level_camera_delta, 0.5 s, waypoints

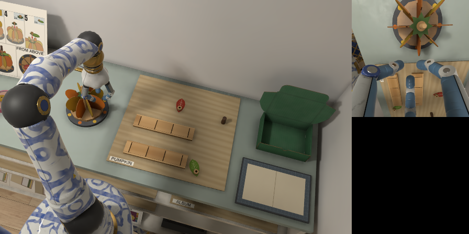R -202 983 696, -1 100 -1, 73 2 68, 28, tips 0 -22 146, 19 11 147, -19 11 147. Base. Camera 1145, 6 85 53, 100 -7 0

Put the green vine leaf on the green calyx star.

R621539425501418500501t500500500i500500500m500500500 B500500500
